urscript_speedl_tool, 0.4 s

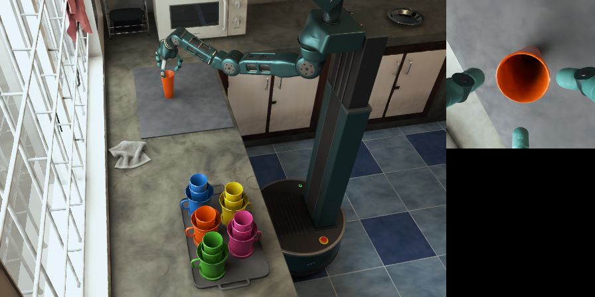R -255 1194 1792, -12 99 10, 75 16 -65, 80, tips 0 -48 152, 42 24 152, -42 24 152. Base. Camera 1375, 1 69 72, 100 -1 0

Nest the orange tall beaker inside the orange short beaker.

speedl(in_tool([0.014, -0.010, 0.004, 0.01, 0.00, 0.01]), a=5)
rq_move(117)
set_thumb([0.000, 0.000, 0.000])
set_index([0.000, 0.000, 0.000])
set_middle([0.000, 0.000, 0.000])
set_base([0.000, 0.000, 0.000])
